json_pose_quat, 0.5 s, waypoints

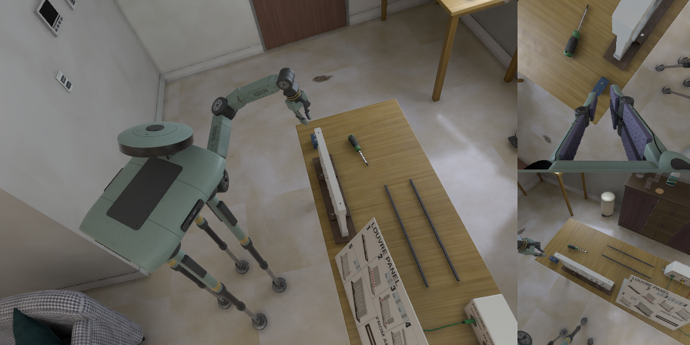R 681 -242 1029, 5 -19 -98, -93 34 -12, 21. Base. Camera -238 -848 2170, 40 47 -79, 47 -84 -26
{"arm": {"position": [0.681, -0.242, 1.029], "rotation": [0.034, 0.566, -0.818, 0.095], "gripper": 0.021}, "base": [0.000, 0.000, 0.000]}

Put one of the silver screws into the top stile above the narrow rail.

{"arm": {"position": [0.706, -0.245, 0.917], "rotation": [0.000, 0.519, -0.854, 0.024]}, "base": [0.001, 0.000, -0.001]}
